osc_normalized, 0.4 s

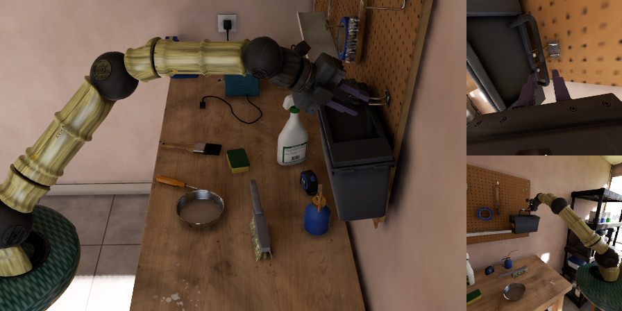R 657 -451 598, 65 -57 -50, 37 -34 87, 28. Camera -158 -929 1199, 54 56 -62, 71 -71 -2

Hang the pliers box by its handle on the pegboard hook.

[-0.325, 0.291, 0.255, -0.002, -0.003, 0.002, -0.15]
